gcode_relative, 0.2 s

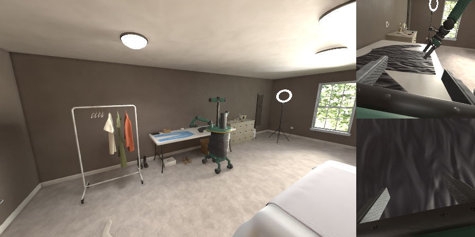R 449 -352 69, 49 -9 -87, 5 -99 13, 110. L 489 196 205, 8 -99 -7, -99 -7 -13, 110. Base. Camera -2004 2010 916, 89 -43 -17, -44 -90 -2

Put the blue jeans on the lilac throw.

T1 G91 G1 X11.6 Y-14.6 Z4.9 A2.3 B-3.9 C-7.8 S110.0
